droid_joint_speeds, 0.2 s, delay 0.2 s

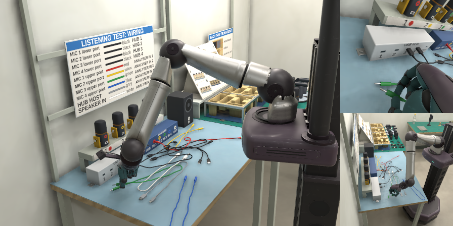R joints 1 73 34 88 82 -63 -22, 589 106 32, 16 8 -98, 41 -91 0, 0, tips 19 37 106, 19 54 107, 7 45 63, -10 42 56, -22 42 51. Torso joints 774. Base. Camera 93 1106 729, 27 -90 -35, -96 -27 -4

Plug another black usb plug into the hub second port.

[0.13, -0.14, -0.13, 0.36, -0.53, 0.38, -0.09, 1.00, 0.000, 0.000, 0.000, 0.000, 0.000, 0.000, 0.000, 0.000, 0.000, 0.000, 0.000, 0.000, 0.000, 0.000, 0.000, 0.000, 0.000, 0.000, 0.00]
